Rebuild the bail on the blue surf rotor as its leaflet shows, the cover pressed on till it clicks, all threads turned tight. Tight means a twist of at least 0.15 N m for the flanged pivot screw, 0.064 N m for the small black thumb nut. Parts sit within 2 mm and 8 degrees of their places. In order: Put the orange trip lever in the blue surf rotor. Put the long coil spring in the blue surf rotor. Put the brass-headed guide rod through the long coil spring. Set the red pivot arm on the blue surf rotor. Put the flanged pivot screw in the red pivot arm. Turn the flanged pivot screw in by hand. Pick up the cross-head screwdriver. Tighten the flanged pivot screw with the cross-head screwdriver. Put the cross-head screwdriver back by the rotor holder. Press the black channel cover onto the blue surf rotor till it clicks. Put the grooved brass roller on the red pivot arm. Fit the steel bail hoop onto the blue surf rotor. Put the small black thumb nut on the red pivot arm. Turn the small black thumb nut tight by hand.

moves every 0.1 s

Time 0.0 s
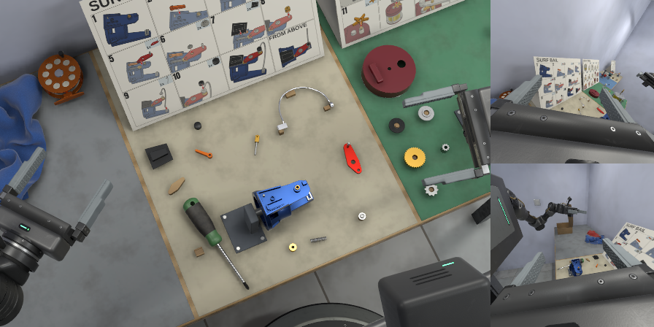C572 R558759343403507478477480595110e686746335 L433761334546507589589488455110e408792222

hold
B495500498
B482500493
B469500488
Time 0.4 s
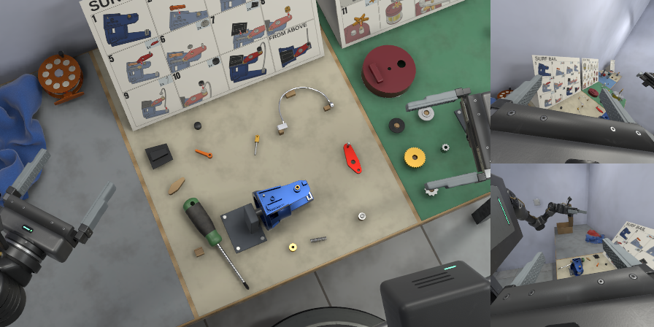C572 R560760340402507479478481596110e688746331 L435762332547507588588487454110e409792220

B464500487
B472500489
hold
hold
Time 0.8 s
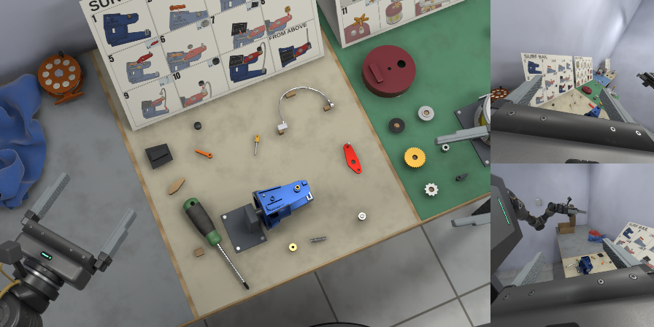C572 R568758328402507482481480596110e695746317 L442760324549507587587488452110e413792214

hold
hold
hold
hold
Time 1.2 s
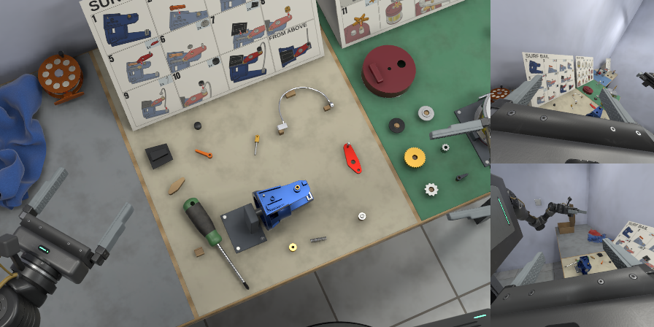C572 R567759329402507482481480596110e695746318 L442760325549507587587488452110e413792215

hold
hold
hold
hold
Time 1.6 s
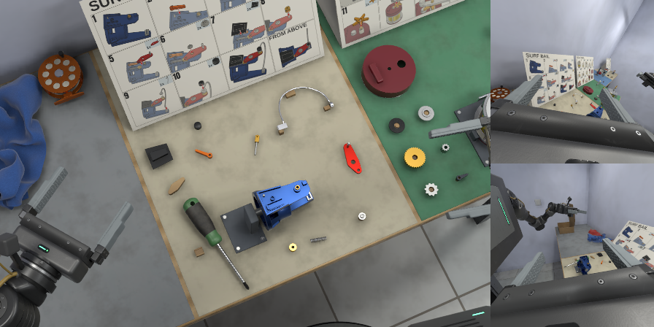C572 R567759330402507482481480596110e695746318 L441761326549507587587488452110e413792214

hold
R502503512500502495500 L505507507495492503500
R504508527499503489460 L509517515490485505460
R507515541499505485460 L514526521487480506460
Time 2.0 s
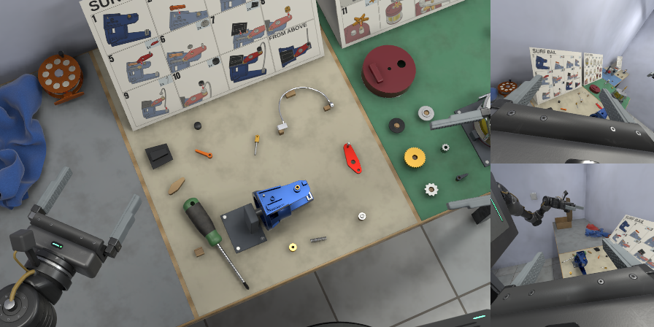C572 R568761336403516484482483597110e694746318 L443765329537516591593488464106e412791216

R509522549499505484460 L517533522486478506460
R510526554499506484460 L520537524486478505460
R510527555498505484460 L520540524485478504460
R510527554498505484460 L521542525485479503460
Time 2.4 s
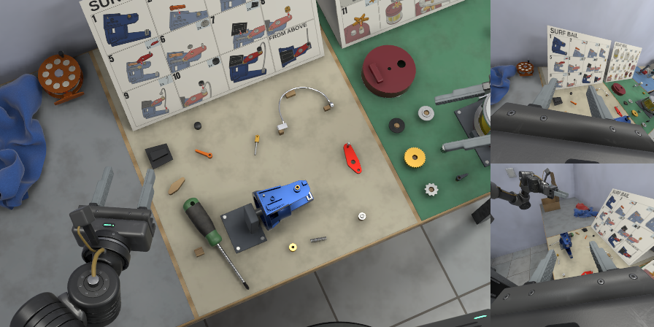C572 R572771357407536490485488598057e690752325 L451780338508536593599490495050e413792232

R510527551498505485466 L520540524486480502468
R508521540499504488500 L517531519489484501500e503469572
R505515526499503492500 L512520512492489501500e494455556
R504510517500502494500 L507515507494492501500e489443543
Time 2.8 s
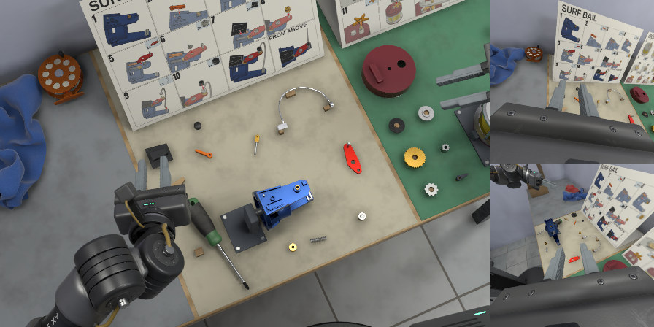C572 R575779372413548493488492599030e682756333 L458791345490548587598492516025e413782259

R503508514500502494500 L507515506494493499500e491435541
R503509515500502494500 L507515506494493499500e497428545
R503510517499502495500 L507516507494494499500e509426546
R504512520499502495500 L508517508494493499500e521423552
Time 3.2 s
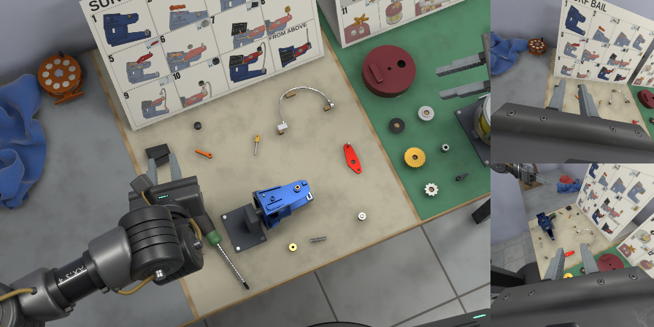C572 R576782378416554495490494599030e679756337 L461796348483553583597492525025e413755275

R505513521498503493500 L508520509492491499500e536427557
R505513523499503492500 L508521510492489499500e549438557
R505515524499503492500 L508522510492488499500e551461548
R505517525498503491500 L512528512490486498500e555478544
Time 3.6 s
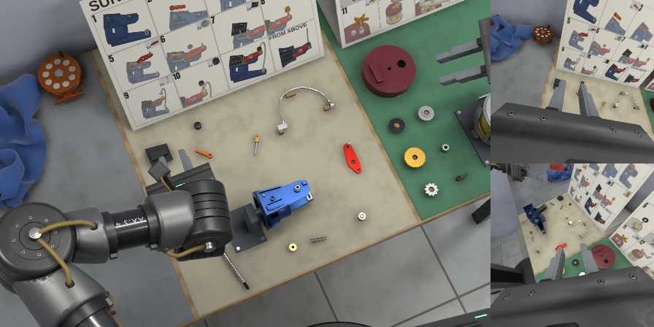C572 R578788387422562497493497600030e673757343 L464805352472561575592494539025e429733296

R505519526497504488500 L518535517487483496500e561485542
R505516521498504489500e483491515 L522542520486480495500e569489540
R504510511499502494500e492492508 L523542520486478494500e566494532
L523540518487478493500e558505525
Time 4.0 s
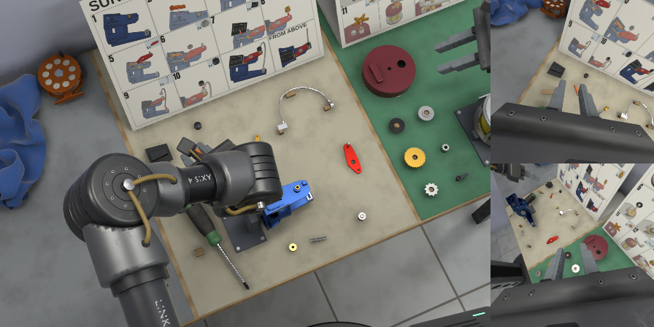C572 R579794394429570497497500600030e667754348 L472821360459575552577497564025e453728311

L522535515488479491500e544517518
L517531511489481491500
L512525508490483491500
L506517505493488494500
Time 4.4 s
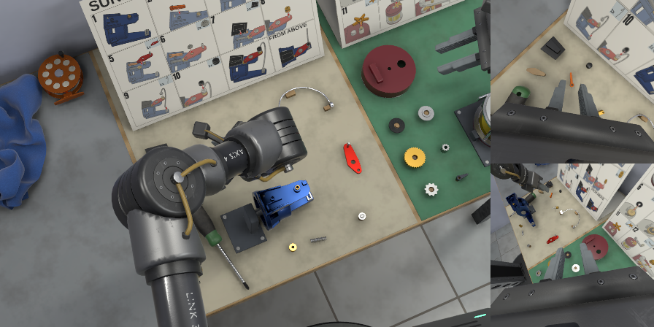C572 R580793394429571498497500600030e667754348 L478832365458586530558500581025e467736316

hold
L501501499500499499500
L500499499
hold
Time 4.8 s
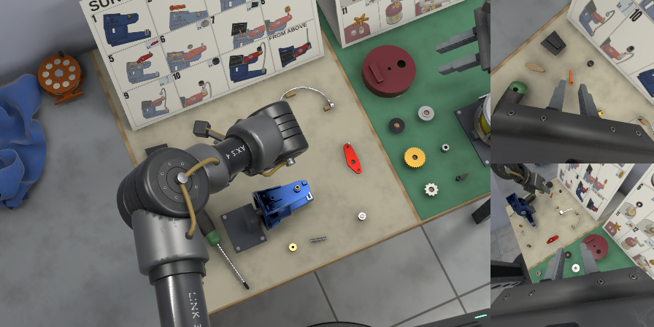C572 R580793393429570498497500600030e667754348 L479833365459587528556500583025e469738317

R499500500
hold
L499501500
L497506502
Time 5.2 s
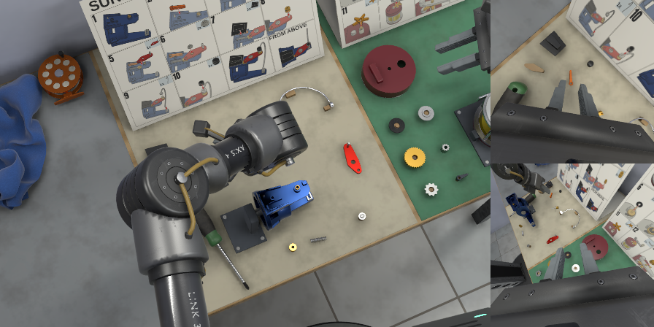C572 R580793394429570498497500600030e667754348 L479834365459587528556500583025e468738317

L494512504
L493517505
L493518505
L495515503
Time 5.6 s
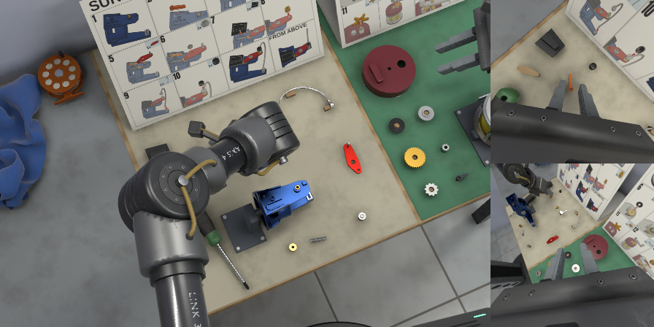C572 R579793394429571498497500600030e667754348 L476840367459587528556500583025e468742317

L497511501
L498505501500500500500
hold
L500500500
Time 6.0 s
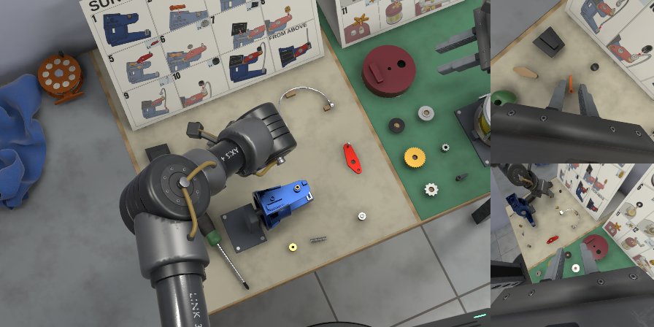C572 R579793394429570498497500600030e667754348 L476842367459587528556500583025e469745317

hold
L500500500500500500481
hold
hold
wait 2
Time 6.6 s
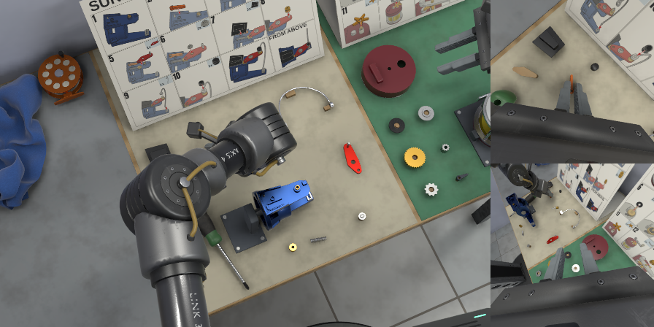C572 R579793394429570498497500600030e667754348 L476842367459587528556500583009e469745317

hold
hold
L500500499500500500497
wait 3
L500494500
L500487500500501500500
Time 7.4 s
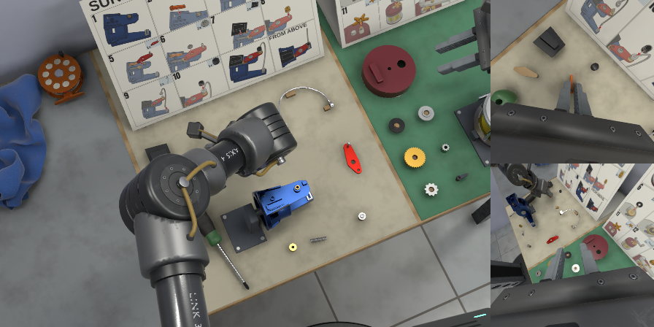C572 R579793394429570498497500600030e667754348 L476841367459587528556500583009e468744317

L502479499500508500500
L505476497500516500500
L508475494500523500500
L510476492500526500500e476471491
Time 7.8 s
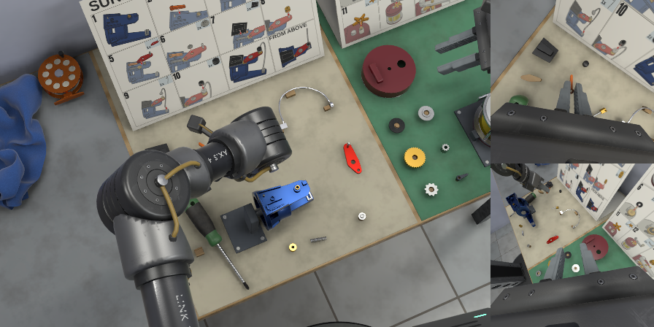C572 R580793394429570498497500600030e667754348 L478832366466586537573500568009e462736315

L511477491500528500500e476472490
L512479491500529500500e476472488
L513480490499528500500e474477486
L513480489500528500500e472480484
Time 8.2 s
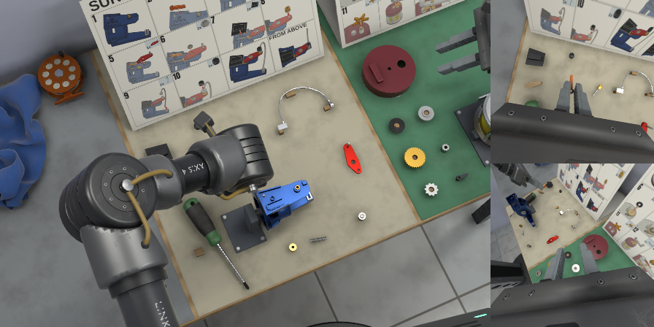C572 R580793394429570498497500600030e667754348 L483823362482587547594501535009e453725311

L514481488500528499500e474482484
L514482487500528499500e474484483
L514482487500528500500
L514483487500528500500
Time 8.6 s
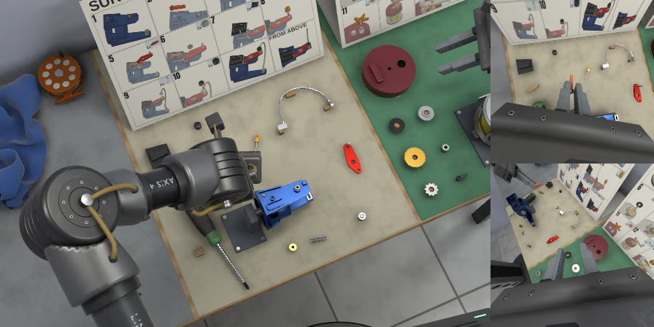C572 R579793394429570498497500600030e667754348 L488816357501586550600501497009e443719304

L514484486499528500500
L514484486499528499500
L514485486500528499500
L514487485500528499500
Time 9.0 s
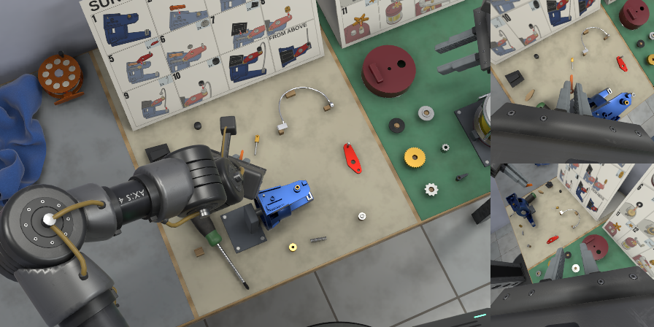C572 R579793394429570498497500600030e667754348 L494810351520587546592500460009e434716297

L514488485500529500500e487493487
L513488485500529500500
L513489485500528500500
L512490485499528500500
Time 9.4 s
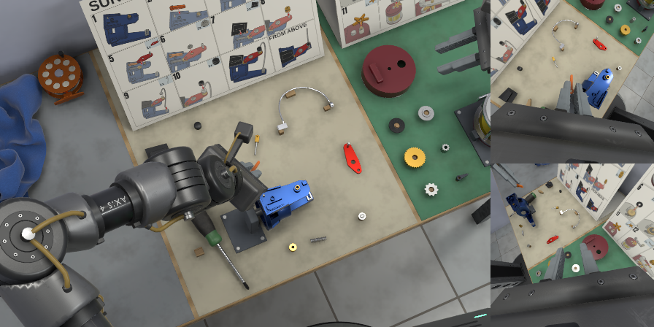C572 R580793394429570498497500600030e667754348 L499806345535587535570501428009e430713293

L512492485499528500500
L511494486500528500500
L510497486500528499500
L509500488500527499500
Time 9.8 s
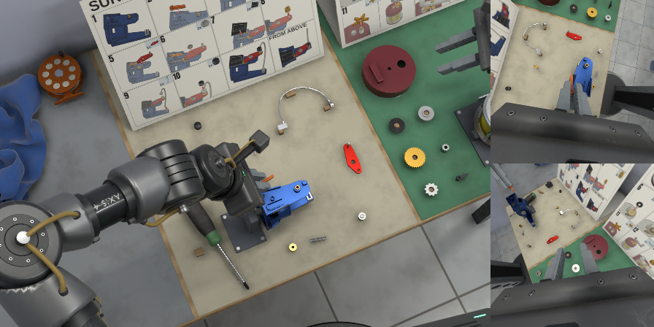C572 R580793394429570498497500600030e667754348 L504804340546587519538500407009e429713291

L507505490499525500500e508500507
L505509492500522500500e510501509
L503509495500514500500
L501507498
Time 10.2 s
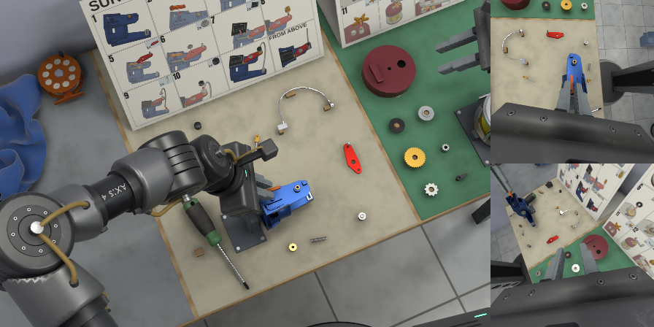C572 R580793394429570498497500600030e667754348 L506806337550587507514500401009e431713294

hold
hold
hold
hold
hold
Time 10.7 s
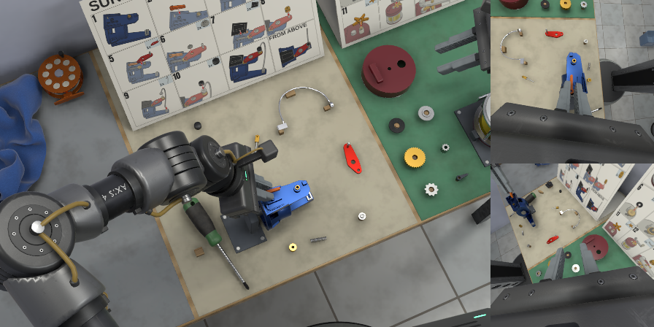C572 R579793394429570498497500600030e667754348 L505807337550587507514500401009e431714294

L500501500499498500500
L500503500499496500500
L501503500498495500500
L501503500498495500500
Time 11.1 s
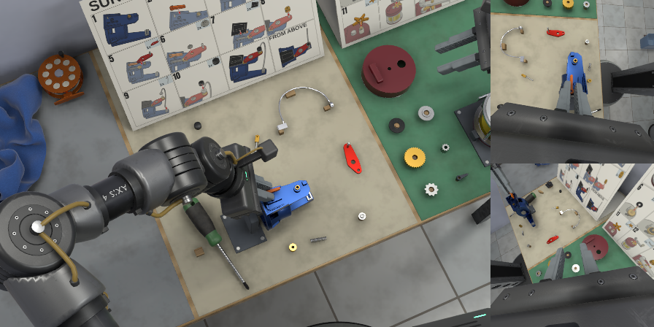C572 R579793394429570498497500600030e667754348 L506808337549587508518499402009e431715295

L501502500
L500503500
hold
L499502500
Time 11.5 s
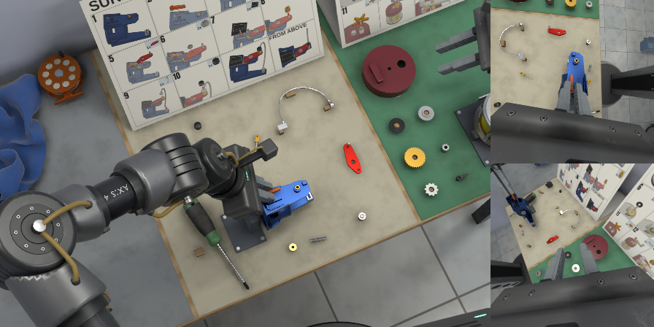C572 R579793394429570498497500600030e667754348 L506809337549587508520498402009e431715295

L500502500
L500503500
hold
hold
hold
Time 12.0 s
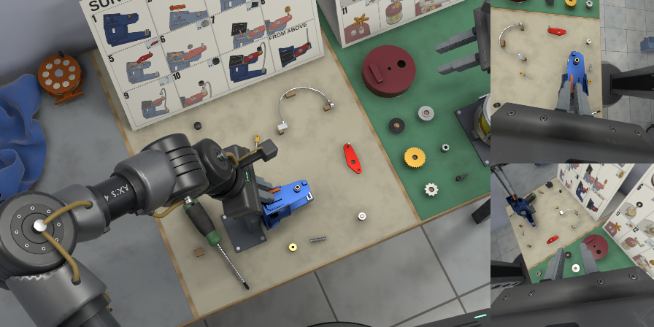C572 R580793394429570498497500600030e667754348 L506810337549587508520498402009e431716295

R494503491500499497500 L500501500500500500509
R487506481500499494493 L500500500
R478511470501498492500e494501504 L500495500
R474516465501498492500 L497489500500499499500
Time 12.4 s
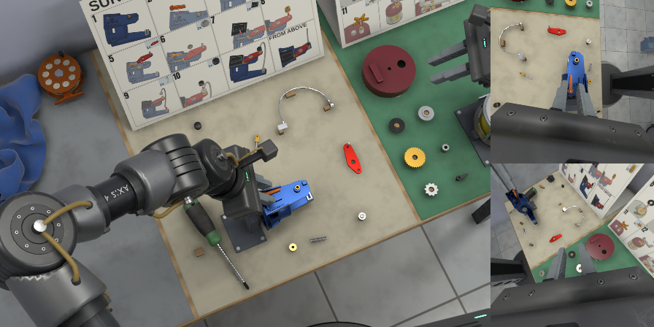C572 R575796387434575497496500600023e666755349 L506809337549587508520498402018e432716295

R471520460500497492500 L488483498501495497500
R471522457500497492500e482508510 L476482495502491496512
R470523457500497492500e480506511 L463482492502488495500
R470522458501498493500e477501513 L455483490502488494500
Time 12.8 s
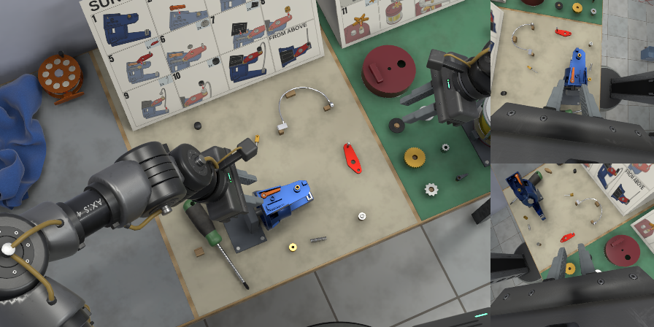C572 R564804371443582495492500600023e659757353 L498803336552584515530498405030e423713286

R470523458501498493500e470503515 L451484490503487493500
R471524458501498493500e465506516 L450486490503487494500e460513444
R471524458500497493500e459503517 L449486490503487494500
R472524459500498493500e455502516 L449488490503487495500
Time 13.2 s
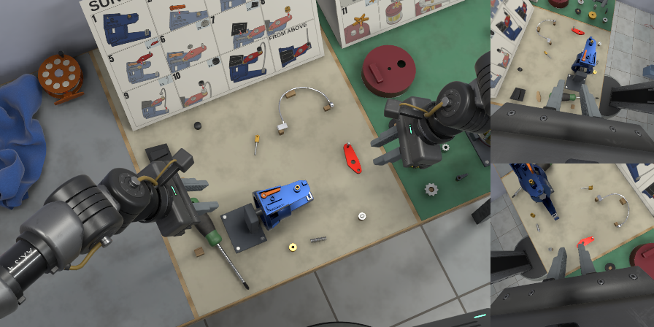C572 R552814355451587495489500599023e646759359 L478797332555579528547499412030e407717264

R472524460501498492500e450497517 L451489491504487495500
R471524459501498492500e443495516 L454491491504487495500
R472524460501497492500e438495513 L460496493504488495500
R472525460501497492500e434496509 L468499495504489496500
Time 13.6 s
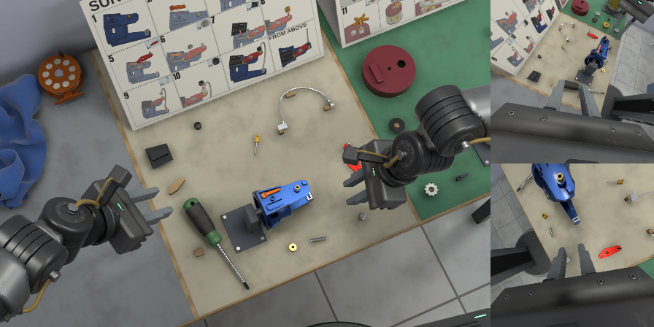C572 R541823339460592495486500599023e624757365 L460793328554573542561500421030e399721244

R475525463501497492500e434496504 L482501497503492498500
R477522468501498493500e439499499 L494500499
R484518477501498494500e452497497
R490514485501499495500e463492497
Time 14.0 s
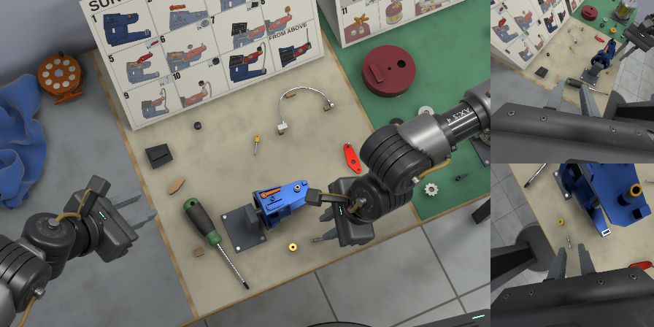C572 R532832326470595495483500599023e601757365 L455793328552571547567500425030e398723238

R496507493501499497500
hold
L500500500
hold
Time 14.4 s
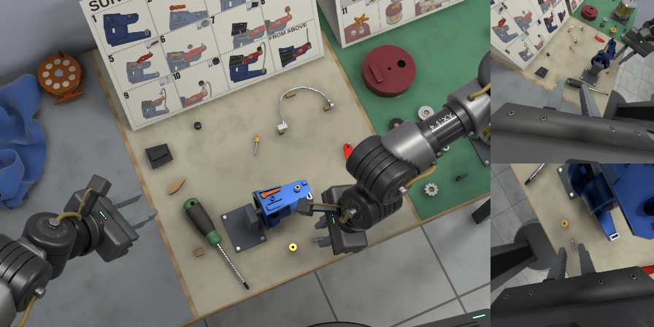C572 R531834324473596495482500598023e596755365 L455793328552571547567500425030e398723238

R500500500
hold
hold
R498507500
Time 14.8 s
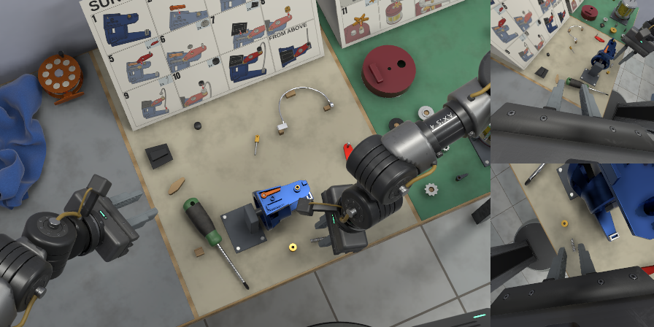C572 R530834324473596495482500598023e596755365 L455793328552571547567500425030e398723238

R497514500
R496519500
R496519500500499500500
R497516500
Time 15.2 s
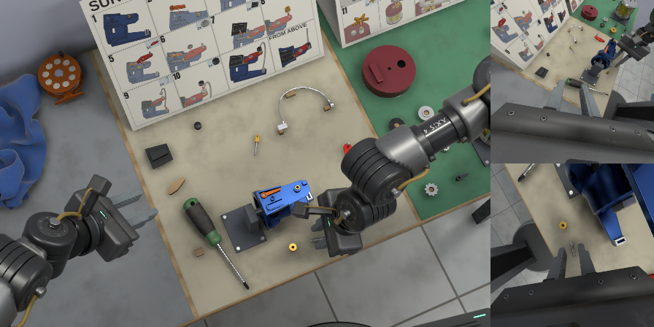C572 R529840324473596495482500598023e595760364 L455793328552571547567500425030e398723238

R498511499
R499505500500500500500
R500502500
hold
